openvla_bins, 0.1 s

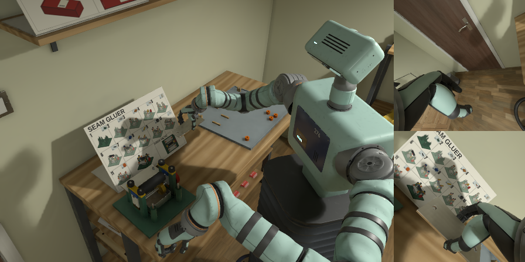R -40 -26 1340, 0 79 62, -76 -40 51, 49, tips 13 8 105, 20 69 105, 5 69 105. L -59 294 766, 1 80 60, 97 -14 18, 20, tips 13 -16 104, 12 -62 105, 5 -36 62. Base. Camera 992, 0 -79 -61

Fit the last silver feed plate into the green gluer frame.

121 136 113 128 129 129 108 128 128 128 128 128 128 128 128 128 128 128 128 128 128 128 64 128 128 128 128 128 128 128 128 128 128 128 128
